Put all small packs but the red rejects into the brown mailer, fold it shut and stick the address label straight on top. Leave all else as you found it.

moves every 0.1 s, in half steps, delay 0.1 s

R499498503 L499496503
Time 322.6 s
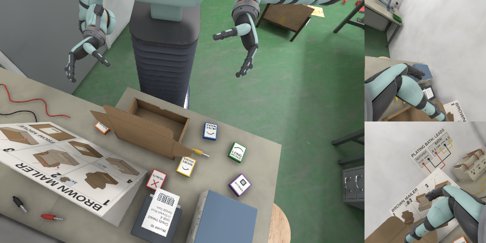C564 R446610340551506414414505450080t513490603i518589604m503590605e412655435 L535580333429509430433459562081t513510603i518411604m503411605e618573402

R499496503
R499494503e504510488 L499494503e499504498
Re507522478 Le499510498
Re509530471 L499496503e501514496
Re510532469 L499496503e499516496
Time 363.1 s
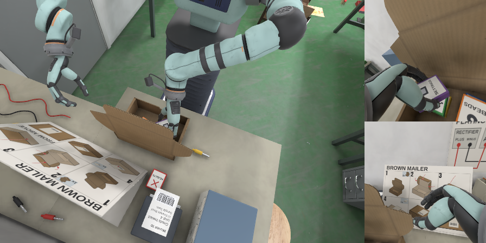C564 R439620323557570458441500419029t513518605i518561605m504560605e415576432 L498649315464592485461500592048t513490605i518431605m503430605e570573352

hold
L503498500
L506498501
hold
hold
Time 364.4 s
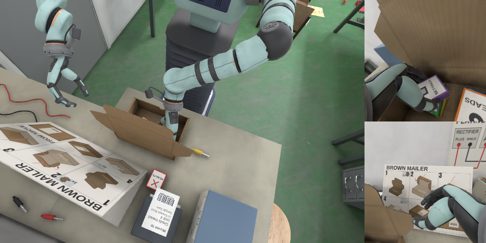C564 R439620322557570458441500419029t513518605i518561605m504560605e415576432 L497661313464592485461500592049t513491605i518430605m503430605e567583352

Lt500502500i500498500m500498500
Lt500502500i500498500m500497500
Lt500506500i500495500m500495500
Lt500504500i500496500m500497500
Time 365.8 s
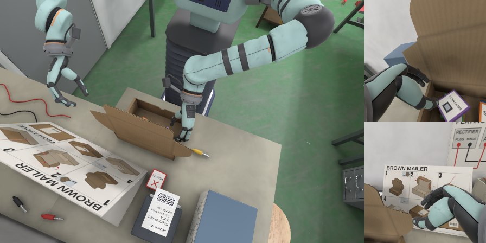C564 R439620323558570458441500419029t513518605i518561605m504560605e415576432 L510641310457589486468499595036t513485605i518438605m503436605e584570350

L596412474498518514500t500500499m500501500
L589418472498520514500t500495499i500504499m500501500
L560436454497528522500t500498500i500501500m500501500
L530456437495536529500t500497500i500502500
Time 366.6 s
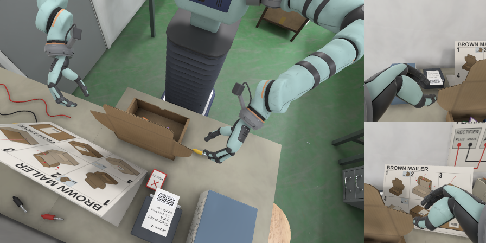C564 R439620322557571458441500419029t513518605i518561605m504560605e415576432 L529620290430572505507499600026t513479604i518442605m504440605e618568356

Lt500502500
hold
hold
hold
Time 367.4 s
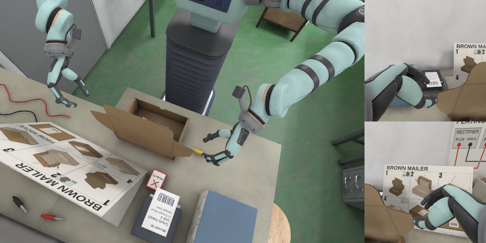C564 R439620322557571458441500419029t513518605i518561605m504560605e415576432 L528620290429570505507500600030t513482605i518440605m503439606e617569355

hold
hold
R520512493t500505500i500495500m500495500 L478512504t500494500i500505500m500506500
R537526482 L458526504
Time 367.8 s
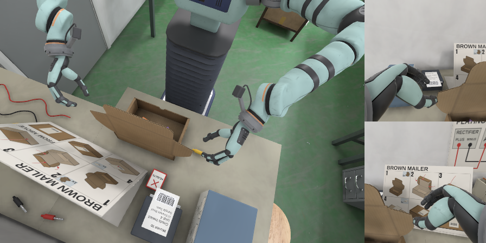C564 R439620322557570458441500419029t513518605i518560605m504560605e415576432 L527620290429570505507500600030t513482605i518440605m503439606e617569355

R534528482t500505500m500495500 L461528505499500498500m500506500
R526524485t499505500i500495500m500495500 L471524505t500495500i500505500m500506500
R524520489498500501500i500495500m500495500 L476520505t500496500i500505500m500506500
R521518491t500504500i500495500m500495500 L479518506t500496500i500505500m500506500
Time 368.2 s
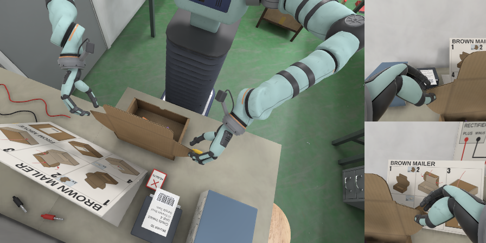C564 R446627318557571458441500419017t513524605i518554605m504554605e417579426 L519627290430571505508500600016t513475605i518446605m503447606e611574352

R512510496t500505500i500495500m500495500 L488510504t500495500i500505500m500506500
Rt500505500i500495500m500495500 Lt500495500i500505500m500506500
Rt500505500i500495500m500495500 Lt500495500i500505500m500506499
Rt500505500i500495500m500495500 Lt500495500i500505500m500505499
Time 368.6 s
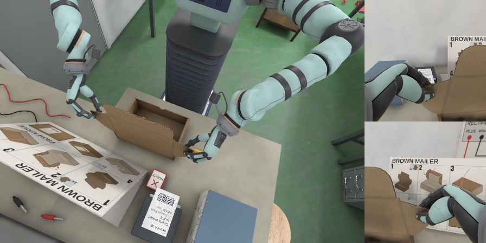C564 R448629316557571458441500419006t513529605i518548605m504548606e419582424 L517629290430571505508500600005t513470605i518452605m503454606e609576351

Rt500505500i500494500m500494500 Lt500500499i500506500m500501499
Rt500504499i500496499m500498499 Lt500493497i499503498m500503498
Rt502514494i499492496m500495496 Lt502483493i499508495m501507496
Rt503523488i498487492m500492494 Lt503475489i499513492m501510495
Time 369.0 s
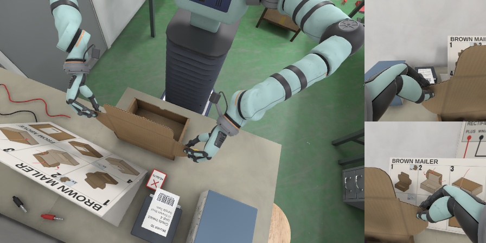C564 R448629316557571458441500419001t513531605i518543606m504546606e419582424 L517629291430571505508500600001t513469604i518457605m503455606e609576351

Rt503526486i498486491m500491494 L502496503t503474488i499513493m501511495
Rt503525488i499485492m500490495 L504494505t503476488
Li501514493
Lt503477489m500511494
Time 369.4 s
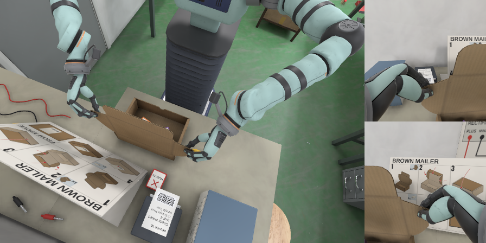C564 R448629316557571458441500419000t512534604i519543604m502546605e419582424 L517629291430571505508500600000t513466604i518457604m505455606e609576351

hold
hold
R507498515503516500500 L505496516501486502500
R512496526503530500500 L506496528503472500500i499513493m497512493
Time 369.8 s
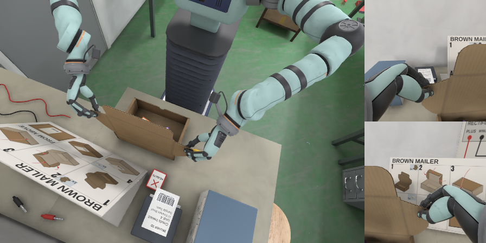C564 R448629316556571457440500420000t512534604i519542605m502545605e419582424 L517629291430571504506500600000t513467604i517457604m508456606e609576351

R516496528500534500500 L506496531500468500500
R517496525498534501500 L503496530498466501500
R519498521500534500500i497487493m502489494 L499498528500466500500t506476488i499512494m503511494
R520500520500534500500 L496500528500466500500
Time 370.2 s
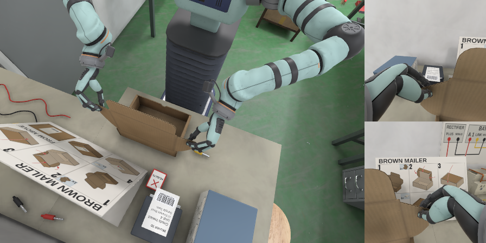C564 R451629322543571444421500439000t511534604i519542604m502546606e417582426 L518629297430571486481500598000t510467604i518458604m501455606e612578351

R526502521500532500500t506524488m503487493e519490473 L493502530500466500500e464488492
R532502519502532499500e535458460 L490502533502468499500t508478489m499514492e451478492
R532504516502534499500e552436450 L487504535502468499500e436460496
R534504515500534500500t507521490i496484492e558446448 L484506535500468500500t509480490i501515493m498515491e428460497
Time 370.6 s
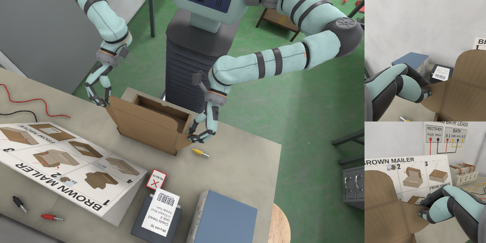C564 R455629326528571435408500461000t511536603i520544605m506547606e421578421 L518629302436570469456500590000t510465603i516456604m505454606e606575350

R534506514501532502500e556466452 L484508532502468499500e428474497
R535510513503532500500e560478449 L483512531503466498500m500512493e424480500
R539514511502532499500e565478450 L481514532503466500500t507477489m501510494e417484503
R538518514502532499500e568482453 L481518535502470503500e422484510
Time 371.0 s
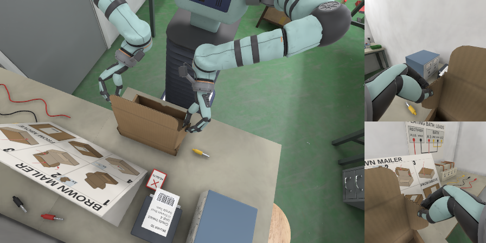C564 R460631329511570429401501486000t513535604i518544605m506545605e432568411 L516630309446570453435499576000t513467604i515457604m506457605e591568350

R535524516499524496500t504523488m498490495e541492471 L486524534504478505500i501512494m498511494e437486510
R531532521498514494500e541496474 L494532535504486505500t503475488m497508496e454494510
R523538523500508493500e535494480 L500536533504490505500e468504504
R516538521500506493500e526498485 L502536526502494506500e474502505
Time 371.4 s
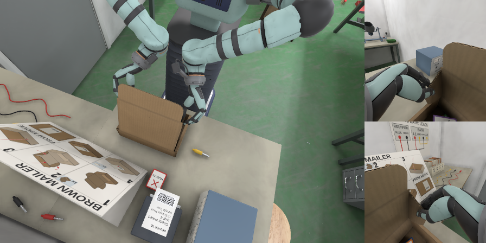C564 R467635334501567426400504502000t515534604i518545605m506543605e443565404 L515635316450568446423495564000t517467604i520456604m503459603e578565353

R511538521499506496500e522502486 L505536524502496506500t499476488e472502506
R508538524499506496500e522506486 L505536524502496506500e475506504
R507540522498506494500e522510486 L507538522502494506500e472510503
R505542519495506494500e516520485 L507540520500494507500e476520501
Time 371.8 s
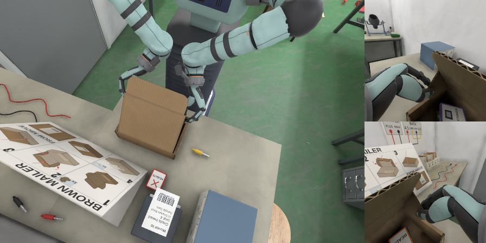C564 R469643339500565424401509507000t515533604i518544605m506543605e448565401 L516643321449564443421491560000t516467604i520457604m502459604e573565354

R502544516496506495500 L507542515499496506500t499476488i496512494m503508495
R503540513498504497500t501526487i498485492m499493496 L506540511501496504500
R503526508498502497500 L504524505
L502506503t499476488i497511495m498507496
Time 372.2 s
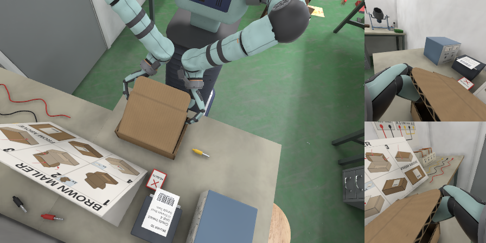C564 R469651342499561421401512511000t514533604i519543605m505543605e451570398 L518651323448562440419488557000t515468604i520458604m507457605e569570353

L500498503500500500500
hold
Rt501520491i497489495m499494496 Lm499509495
Rt500507498i499496499m499498499
Rt500499500i501500500m500501500
Rt500498500i501501500
